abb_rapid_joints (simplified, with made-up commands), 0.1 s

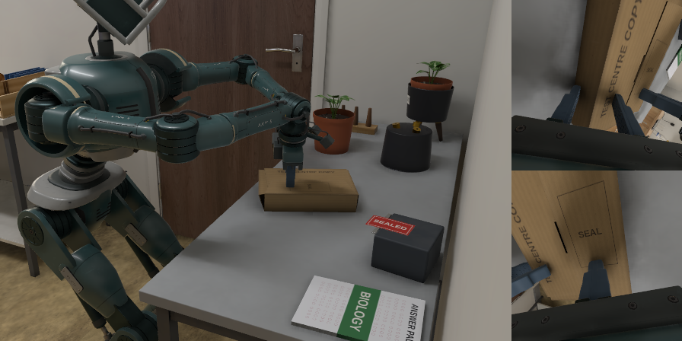R joints 88 -1 -86 63 95 -86 40, 495 92 65, -8 19 -98, 39 -90 -20, 0. L joints 86 71 -96 115 -75 45 -123, 450 203 43, 27 -59 -76, 29 -70 65, 51. Torso joints 244. Base. Camera 875 -1000 569, -37 85 -38, 92 40 1
T_ROB_R: MoveAbsJ [88.4,-0.6,-85.6,62.9,95.4,-85.7,40.1], v10, fine, tool0;
T_ROB_R: g_MoveTo 0.0;
T_ROB_L: MoveAbsJ [85.7,71.3,-96.2,114.5,-75.4,44.8,-123.0], v10, fine, tool0;
T_ROB_L: g_MoveTo 50.6;
Set_torso [244.4];
Set_base [0.0,0.0,0.0];

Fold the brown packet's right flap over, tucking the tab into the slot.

T_ROB_R: MoveAbsJ [89.3,-0.5,-84.7,63.1,95.9,-86.6,40.6], v40, fine, tool0;
T_ROB_R: g_MoveTo 40.0;
T_ROB_L: MoveAbsJ [86.6,73.3,-95.2,115.4,-74.0,46.7,-123.8], v80, fine, tool0;
T_ROB_L: g_MoveTo 59.1;
Set_base [0.0,0.1,0.0];
